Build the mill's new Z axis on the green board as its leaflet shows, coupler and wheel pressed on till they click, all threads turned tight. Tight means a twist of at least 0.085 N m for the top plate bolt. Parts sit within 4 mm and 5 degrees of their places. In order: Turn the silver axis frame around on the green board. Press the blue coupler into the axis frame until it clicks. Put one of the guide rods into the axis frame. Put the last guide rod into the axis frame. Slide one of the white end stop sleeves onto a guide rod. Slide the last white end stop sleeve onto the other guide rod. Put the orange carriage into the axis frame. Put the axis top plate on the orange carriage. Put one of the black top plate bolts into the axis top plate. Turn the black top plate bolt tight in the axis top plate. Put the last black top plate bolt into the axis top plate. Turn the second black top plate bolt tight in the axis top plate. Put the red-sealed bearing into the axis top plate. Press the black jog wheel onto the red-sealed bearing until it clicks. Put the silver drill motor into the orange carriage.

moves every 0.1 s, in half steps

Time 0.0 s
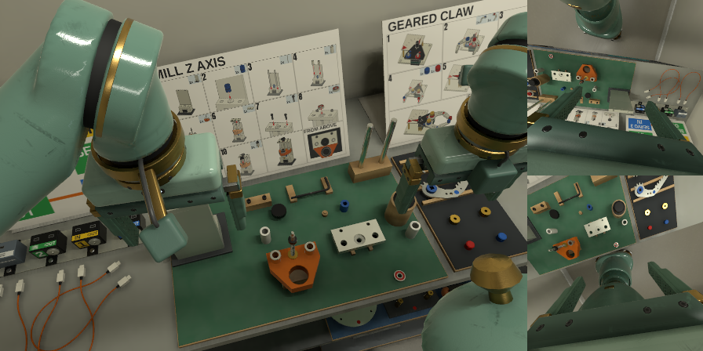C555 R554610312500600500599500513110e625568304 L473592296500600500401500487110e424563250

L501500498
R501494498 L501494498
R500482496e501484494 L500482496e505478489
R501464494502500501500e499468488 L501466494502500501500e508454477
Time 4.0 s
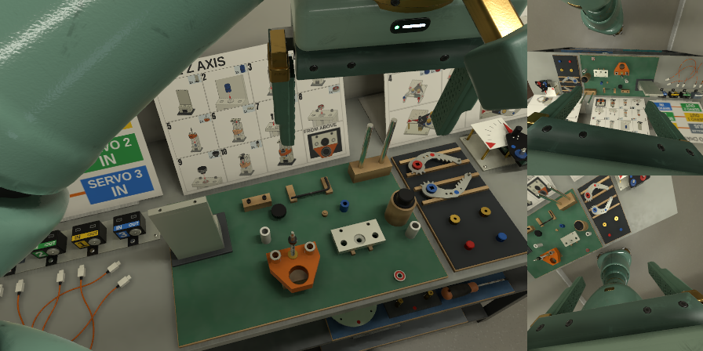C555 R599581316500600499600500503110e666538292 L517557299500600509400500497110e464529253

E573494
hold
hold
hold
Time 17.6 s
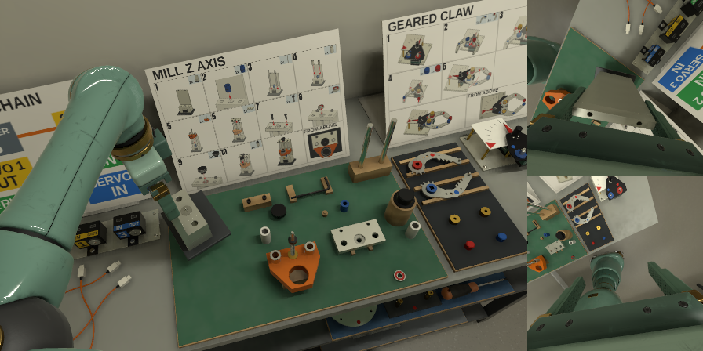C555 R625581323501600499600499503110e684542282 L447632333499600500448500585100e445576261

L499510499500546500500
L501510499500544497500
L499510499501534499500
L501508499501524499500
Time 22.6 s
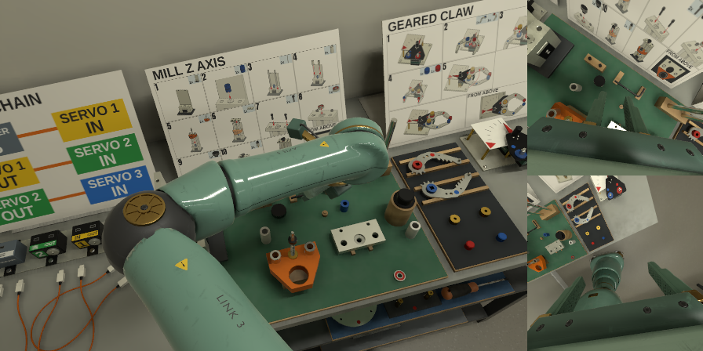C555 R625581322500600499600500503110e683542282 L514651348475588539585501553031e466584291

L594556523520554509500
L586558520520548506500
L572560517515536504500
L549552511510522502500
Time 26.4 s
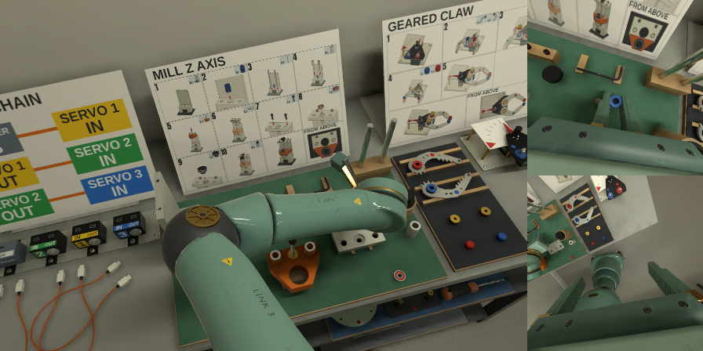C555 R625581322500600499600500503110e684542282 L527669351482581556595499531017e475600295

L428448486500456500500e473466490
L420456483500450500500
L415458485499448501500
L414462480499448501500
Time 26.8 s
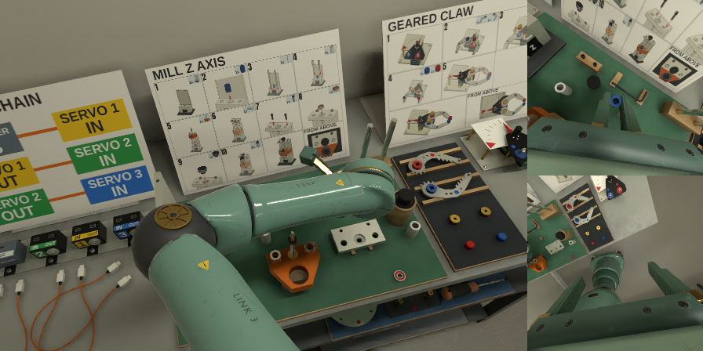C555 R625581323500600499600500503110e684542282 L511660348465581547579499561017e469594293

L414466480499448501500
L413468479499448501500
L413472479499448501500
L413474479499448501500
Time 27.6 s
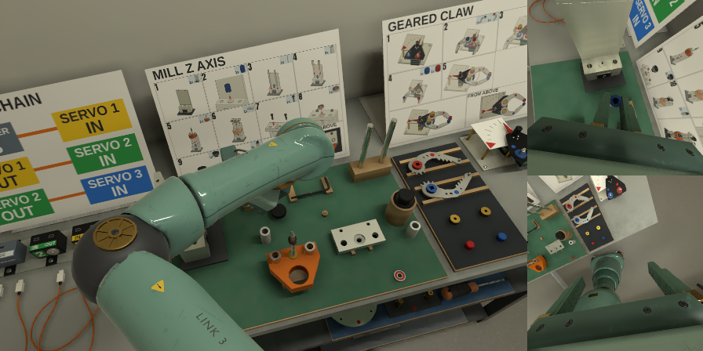C555 R625581322500600499600500503110e684542282 L475649340443581510517500598017e459585284

L413488476500450500500
L414492477499450501500
L417500478499454501500
L431516481500466500500
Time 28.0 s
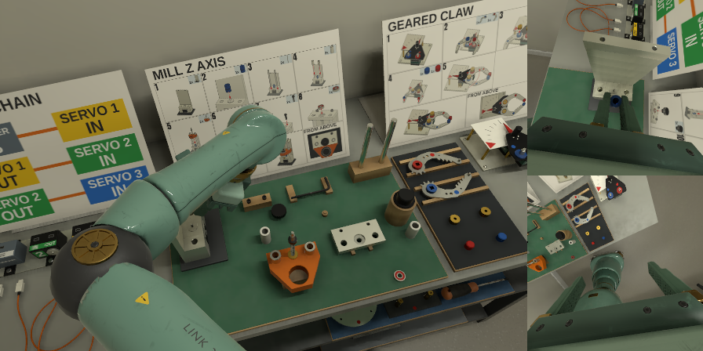C555 R625581322500600499600500503110e684542282 L457649336443581490483501599017e456584281

L446530485500480500500
L472534494
L490530498
L500516500
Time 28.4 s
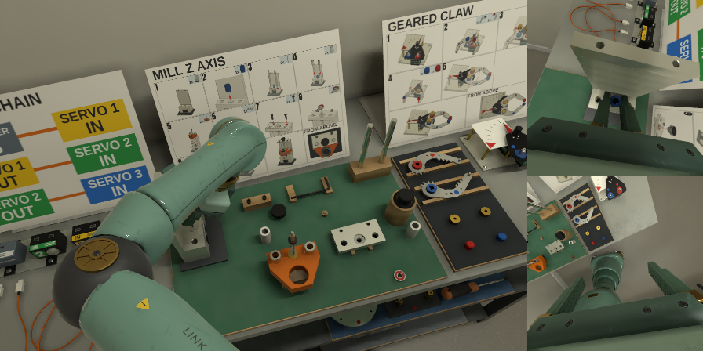C555 R625581323500600499600500503110e684542282 L452656335443581486478501598017e455587280

hold
hold
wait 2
L501500499
L503500497
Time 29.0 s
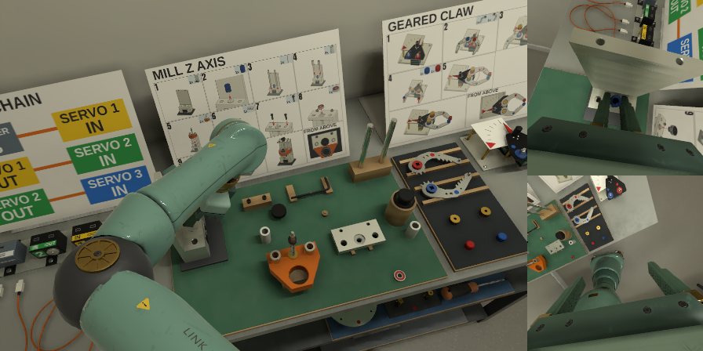C555 R625581322500600499600500503110e684542282 L452656334443581487478501598017e455587279

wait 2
L500498500
hold
L499502501
L497510503501498501500
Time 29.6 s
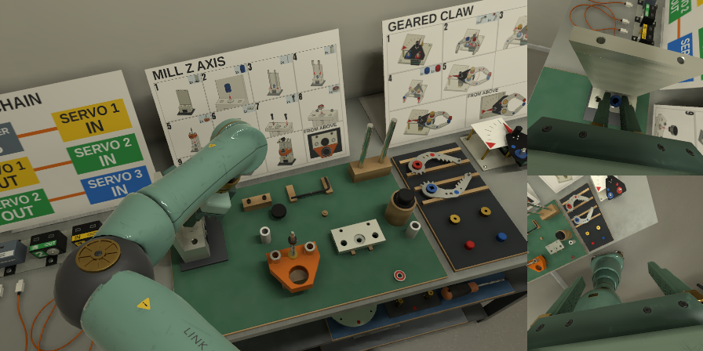C555 R625581322500600499600500503110e684542282 L452657335443581487478501598017e455587280

L494514503
L496516501
L497516500
L500516500
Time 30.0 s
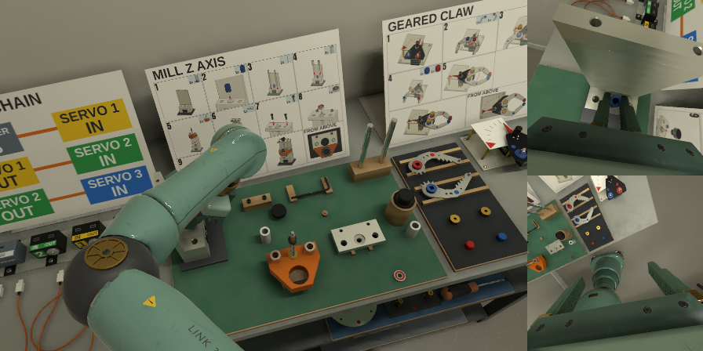C555 R625581322500600499600500503110e684542282 L451660335443581487477500597017e456589280

L500514500
L500512500
L501514499e503498503
hold
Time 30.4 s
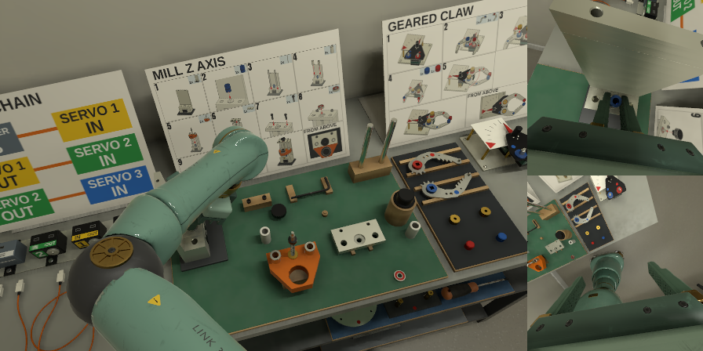C555 R626581322500600500600500503110e684542282 L451661335442580487477500597017e457590281

hold
L500506500
hold
L500498500
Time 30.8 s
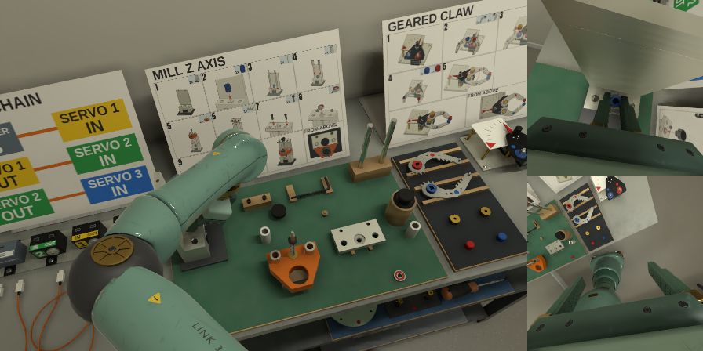C555 R625581322500600499600500503110e684542282 L451663335443581487477500597017e457590281

L500502500
L500506500
L500508500
L500512500
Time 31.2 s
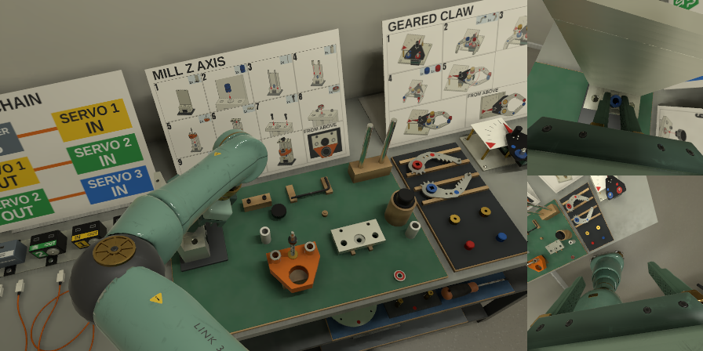C555 R626581322500600500600500503110e684542282 L451663335442581487477500597017e457590281

L500516500
L500518500
hold
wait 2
L500510500
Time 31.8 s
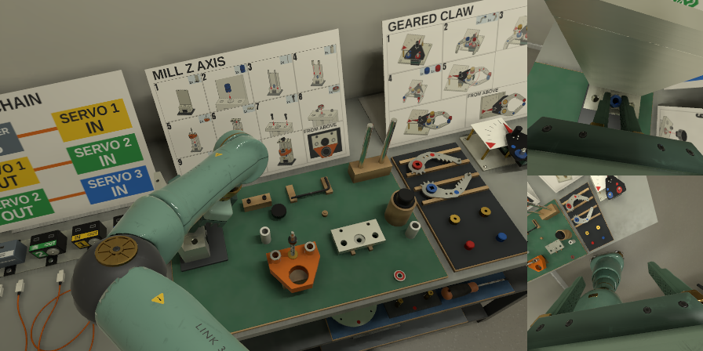C555 R626581322500600500600500503110e684542282 L451663335442580487477500597017e457590282

L500504500
L500498500
L500494500
L501492501
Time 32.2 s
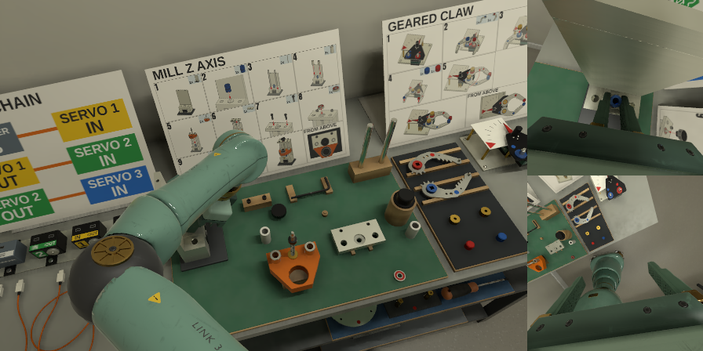C555 R625581323500600499600500503110e684542282 L451663335443581487477500597017e457590281

hold
hold
L501492501500500500516
hold
hold
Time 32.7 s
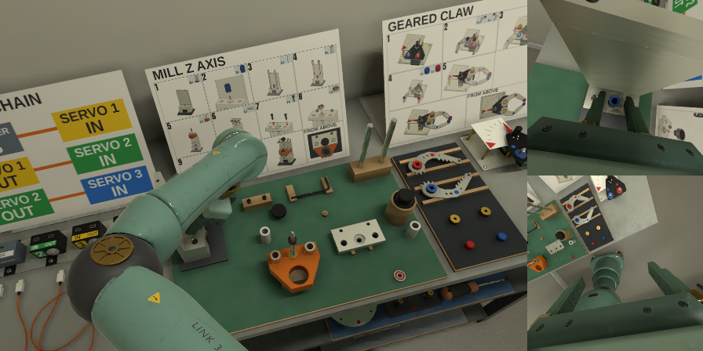C555 R625581322500600499600500503110e684542282 L451662335443581487478500597033e457590281

hold
L503494500
L511484500
L524466505
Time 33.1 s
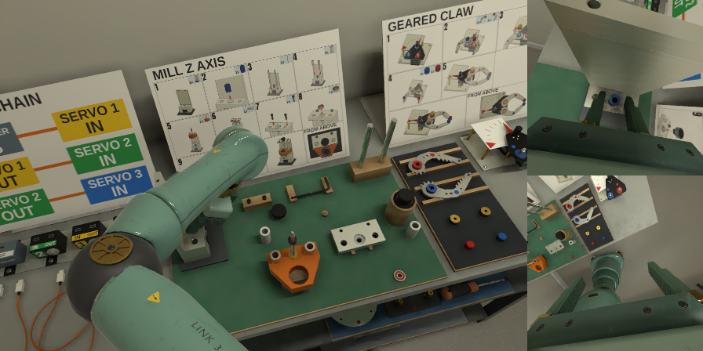C555 R625581322500600499600500503110e684542282 L452661335443581487477500597033e457589281

L538446508
L558434516501502499500
L575436525502508493500
L589442534502514490500
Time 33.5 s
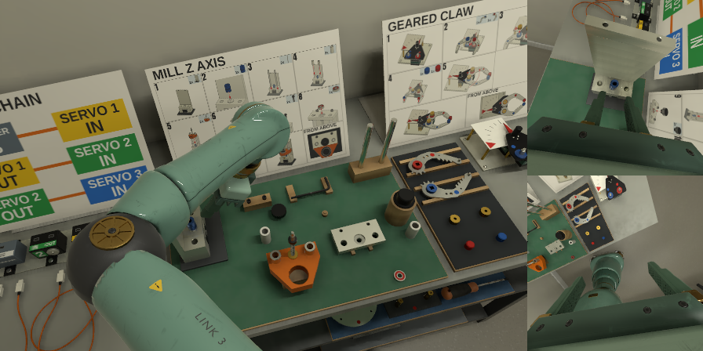C555 R625581322500600499600500503110e684542282 L463649339444582489480499598033e460583285

L596450538502516487500
L600456543500518486500
L600460545502520484500
L601464544500520483500
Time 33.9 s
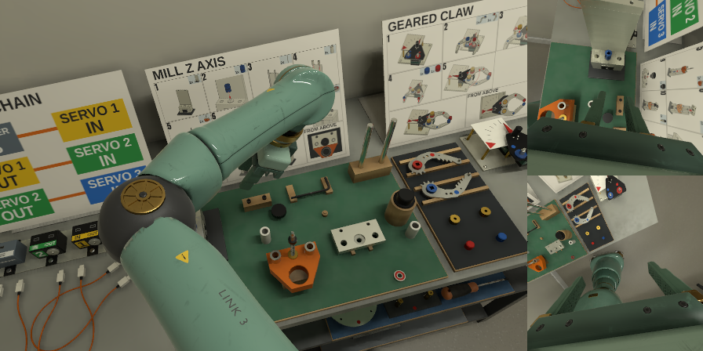C555 R625581322501600499600500503110e684542282 L484639348452587497493500600033e468578293

L601466544500520483500
L605468545500520483500
L605470545500520486500
L605472545499520484500
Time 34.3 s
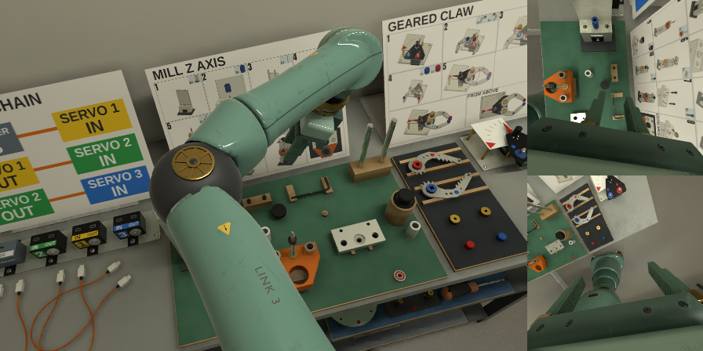C555 R625581322501600499600499503110e684542282 L506633357462592502508501600033e481576301

L605476545499520484500
L605482545499520484500
L607486547499522484500
L601496544499520484500
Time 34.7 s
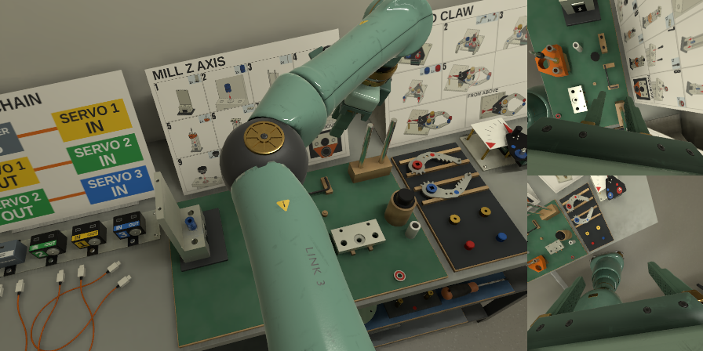C555 R625581322501600499600499503110e684542282 L528628367473596505522501597033e498576307

L594508540499514487500
L570518529502508493500
L539524518501504499500
L514522509501502499500
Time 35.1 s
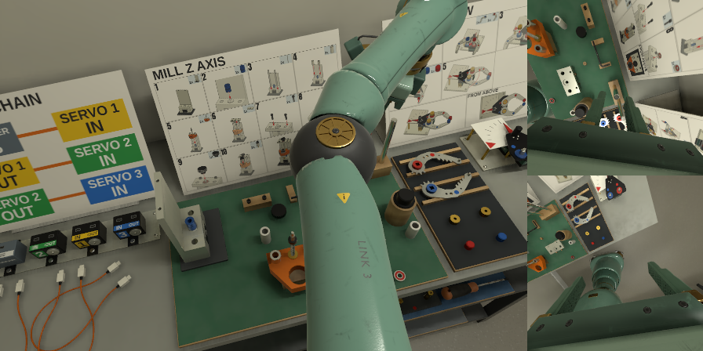C555 R626581323500600499600500503110e684542282 L543631373479598506529501596033e515580310

hold
hold
hold
hold
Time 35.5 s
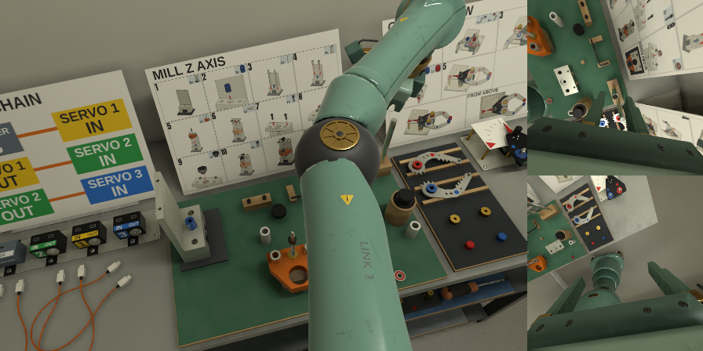C555 R625581322500600499600500503110e684542282 L544633374479598506530500595033e515581310

L500508500501500501500
L499518501
L500534500
L499544501501500501500
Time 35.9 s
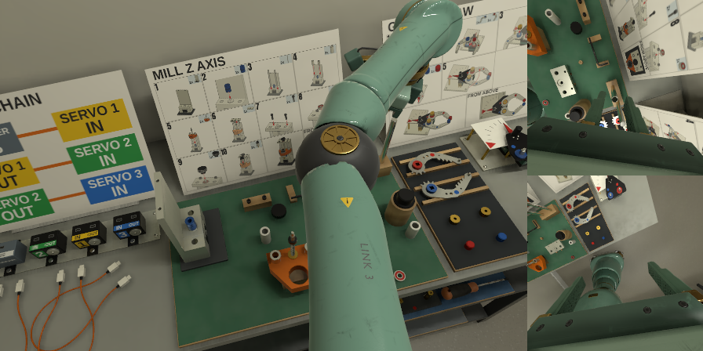C555 R625581322500600499600500503110e684542282 L544638374479597506530500595033e516583310

L500542500
L500532500
L500524497
L500516497
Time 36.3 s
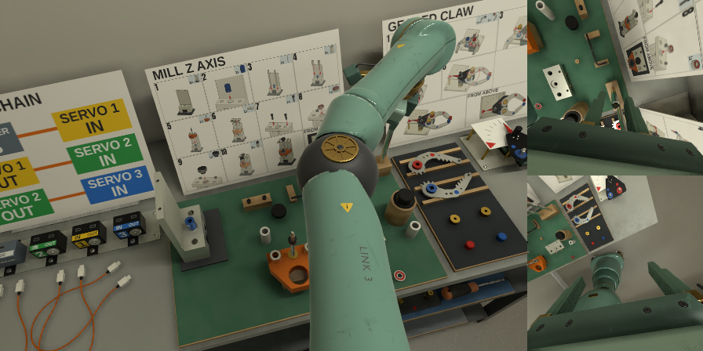C555 R626581322500600499600500503110e684542282 L544645374478597507530500595033e516587310

L499508499
hold
L500500500
L500500500500500500467
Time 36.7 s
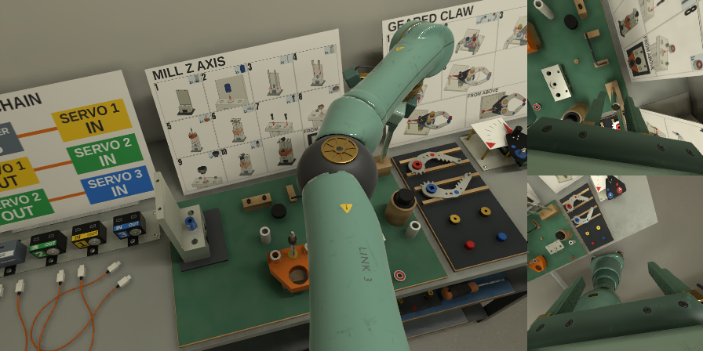C555 R625581322500600499600500503110e684542282 L544646374478597507530500595033e516588310

hold
hold
hold
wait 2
L500486497
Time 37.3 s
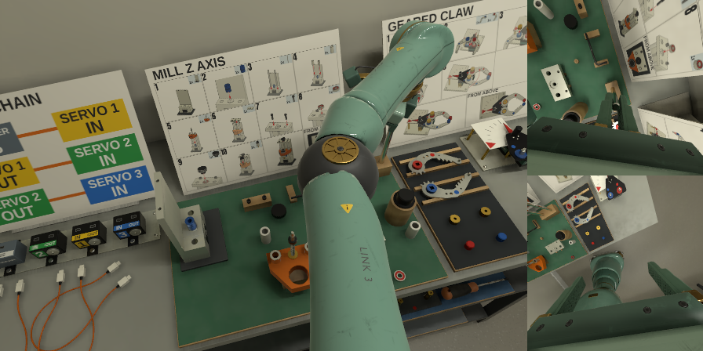C555 R625581322500600499600500503110e684542282 L544646374478597507530500595011e516588310

L500472497
L500458500
L499448499
L492440494
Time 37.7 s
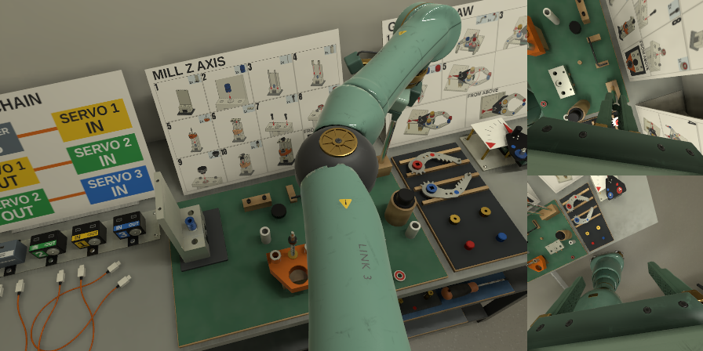C555 R626581323500600499600500503110e684542282 L543637374478597507530500595011e516584310

L479440487500496500500e469460497
L454444475500488500500
L430448462500482500500
L413456453499476499500
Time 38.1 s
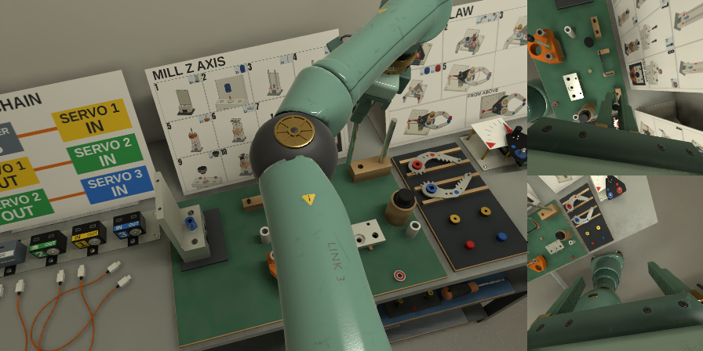C555 R626581323500600499600500503110e684542282 L533626368478597506521499598011e504576308

L407464448497474500500
L406470446497472500500
L403472446497472500500
L403476446497472500500
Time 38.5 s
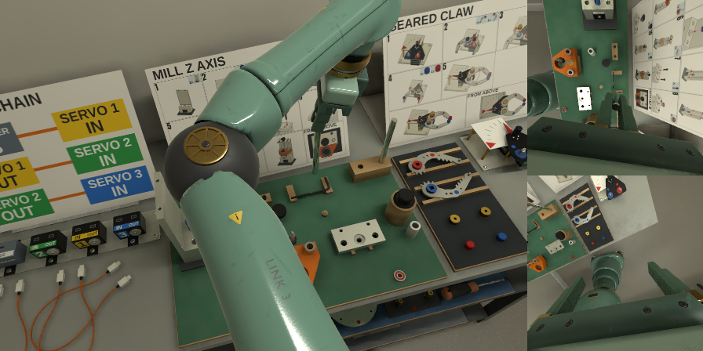C555 R626581323500600499600500503110e684542282 L513620358478597501502500600011e484571301

L403480446499472501500
L403484446500472500500
L402486445499472499500
L402488445497478500500
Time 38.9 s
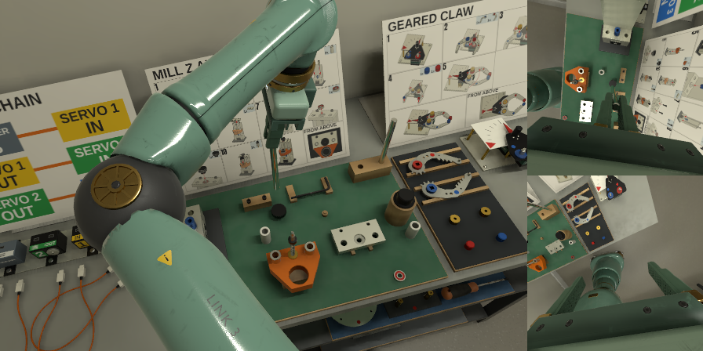C555 R625581322500600499600500503110e684542282 L493617347479598496483500598011e467568290

L402490445499486501500
L403494446499492501500
L400500446
L402508448
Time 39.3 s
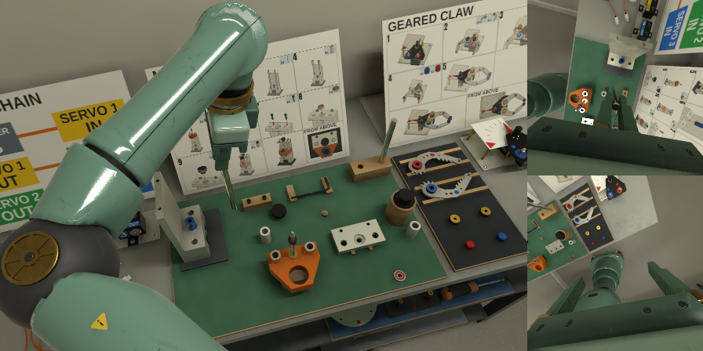C555 R625581322500600499600500503110e684542282 L472616336478597495478500598011e454569276

L406514449500500500500
L424526459
L445536469
L472538483
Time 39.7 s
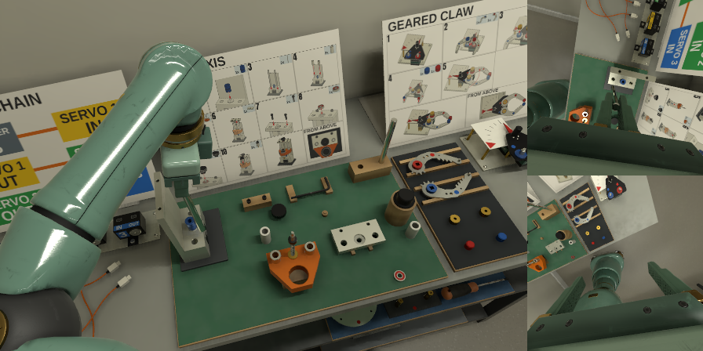C555 R625581322500600499600500503110e684542282 L458623328478598495478500597011e447575264

L492530494
L501516499
hold
hold
hold
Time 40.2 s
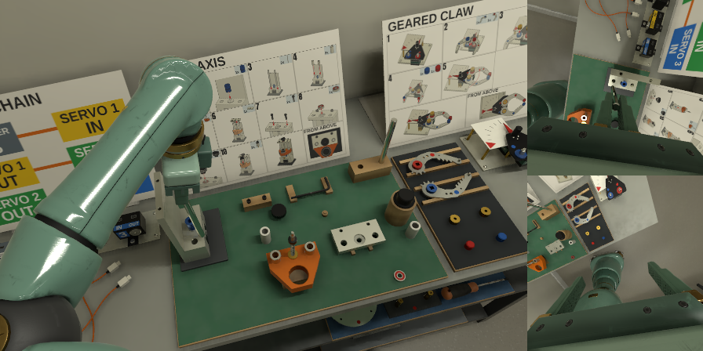C555 R625581322500600499600500503110e684542282 L458626328478597495478500598011e446577263

L492498497
L485500496
L479504493
L480508491
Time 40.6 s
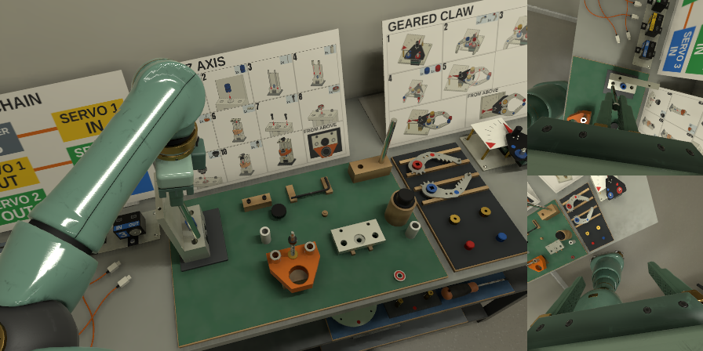C555 R625581322500600499600500503110e684542282 L455626327478597495478500598011e445577262

L486514494
L494518497
L499516499
L501514499
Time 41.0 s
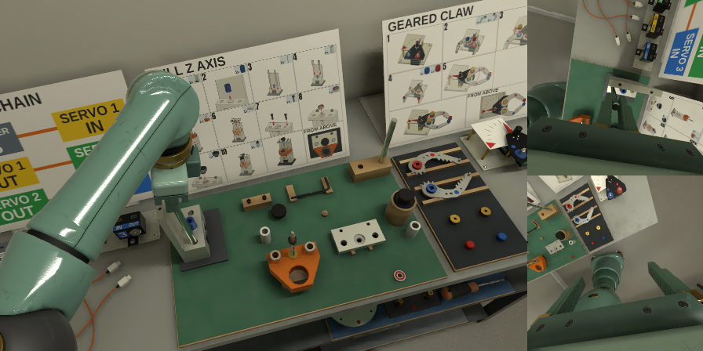C555 R625581323500600499600500503110e684542282 L453630327478597495478500598011e445579261

L501516499
L501520499
L501524499
L501524499
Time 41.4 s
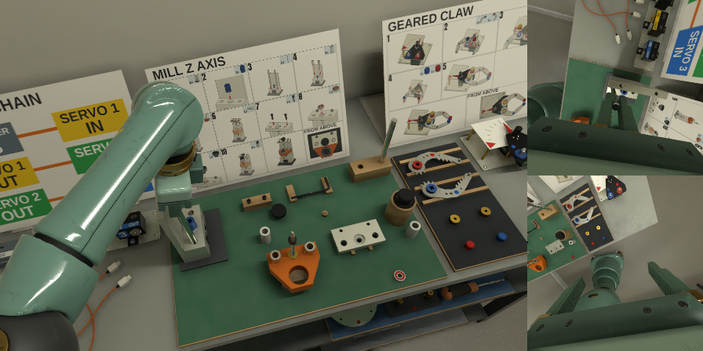C555 R625581322500600499600500503110e684542282 L453634327478597495478500598011e445580261

L501520499
L500514500
hold
hold
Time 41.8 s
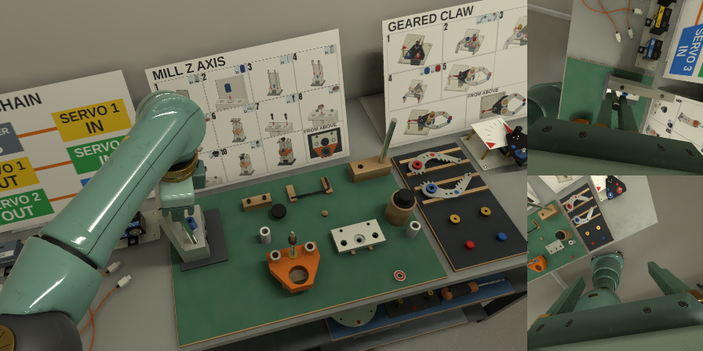C555 R625581322500600499600500503110e684542282 L453638327478597495478500598011e445581261

hold
L500500497500500500517
hold
hold
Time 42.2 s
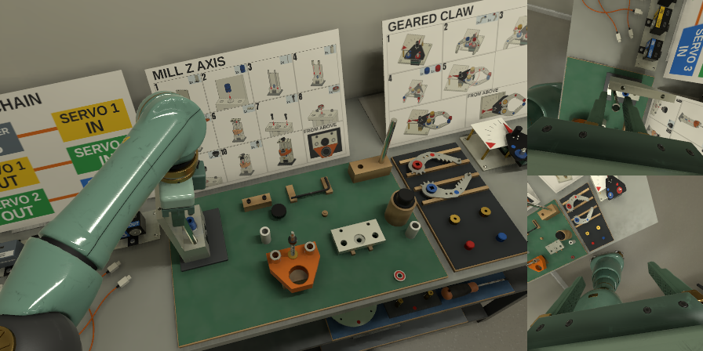C555 R625581322500600499600500503110e684542282 L453638327478597495478500598028e444581261

L500500500
L501494501
L504482501
L510462502
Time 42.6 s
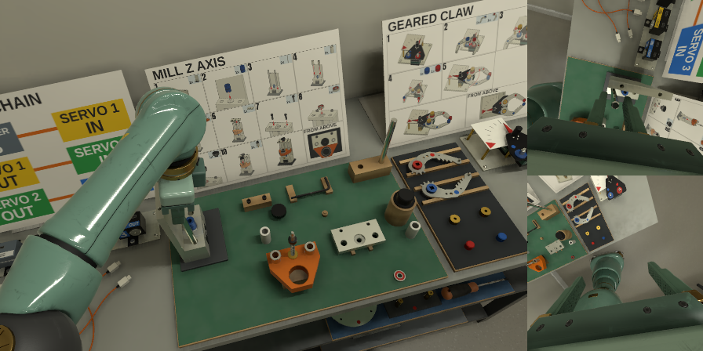C555 R625581322500600499600500503110e684542282 L454636327478597495478500598028e445581261

L517442503
L534438512500504500506
L555450525500512500500
L574462537500522500500
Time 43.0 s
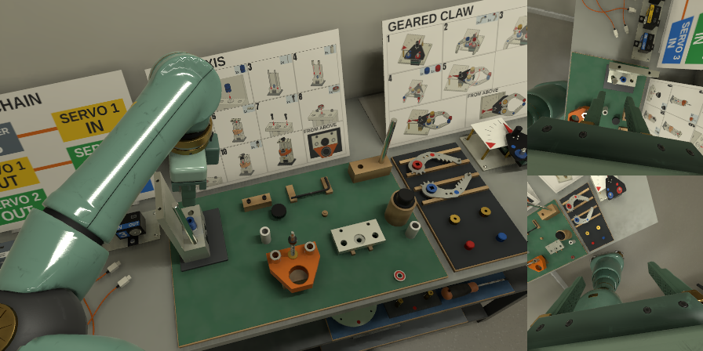C555 R625581322501600499600500503110e684542282 L463624331478597496484500599034e447577265

L588472542500532500500e532474556
L597480548500538500500
L598486550500540500500
L601492550500540500500
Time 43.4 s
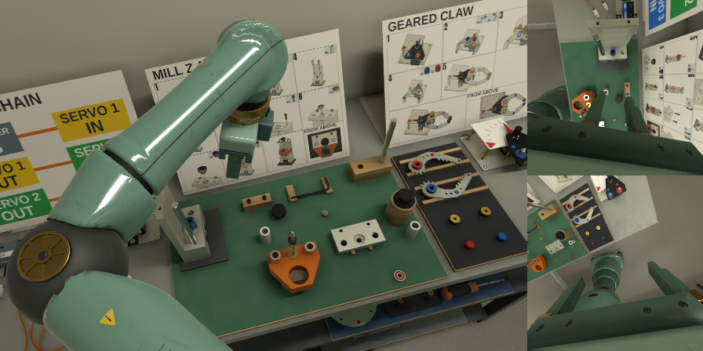C555 R625581322501600499600500503110e684542282 L480621339477597501507500600034e455572278

L600494548501540499500
L600496551501540499500
L598498550501540499500
L600500551501540499500
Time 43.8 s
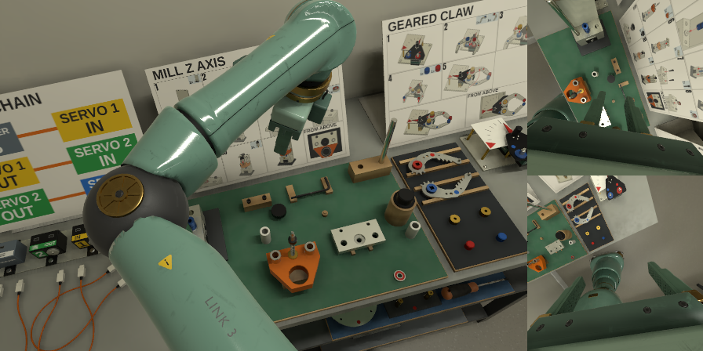C555 R625581322501600499600499503110e684542282 L504620351479598508539500592034e467572291

L598504550501540499500
L598506550500540500500
L598508550501540499500
L601510550501542499500
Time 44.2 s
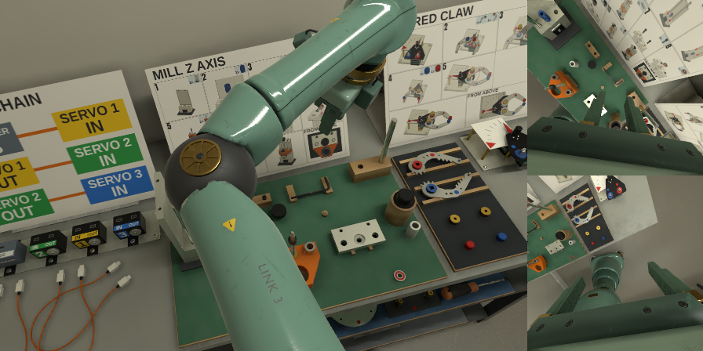C555 R625581322501600499600499503110e684542282 L525622362483598513564501577034e483575301

L600512551501542499500
L598518550503540500500
L597522548503540500500
L591528545501536499500
